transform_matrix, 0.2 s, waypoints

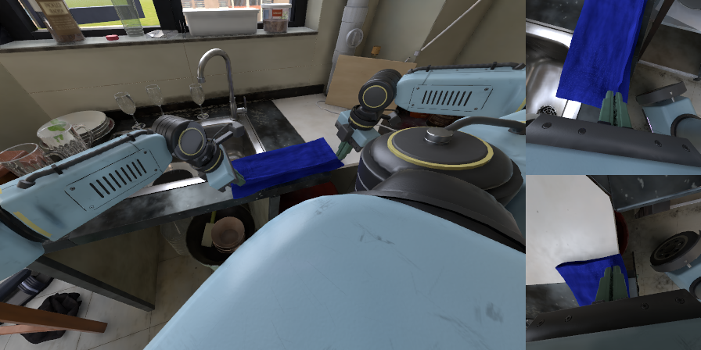R 138 -564 746, 14 -10 -99, -81 56 -17, 3. L 319 -296 745, -12 -49 -86, -86 49 -15, 3. Camera 69 -65 1106, 42 -56 -71, -80 -60 0
right matrix: -0.565 -0.813 0.140 0.138 -0.825 0.556 -0.096 -0.564 0.000 -0.170 -0.985 0.746; gripper: 0.003
left matrix: -0.499 -0.858 -0.124 0.319 -0.721 0.490 -0.490 -0.296 0.481 -0.155 -0.863 0.745; gripper: 0.003

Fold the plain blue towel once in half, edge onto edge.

right matrix: -0.565 -0.813 0.140 0.136 -0.825 0.557 -0.096 -0.563 0.000 -0.169 -0.986 0.733; gripper: 0.002
left matrix: -0.505 -0.853 -0.128 0.316 -0.722 0.499 -0.479 -0.295 0.473 -0.149 -0.869 0.731; gripper: 0.001
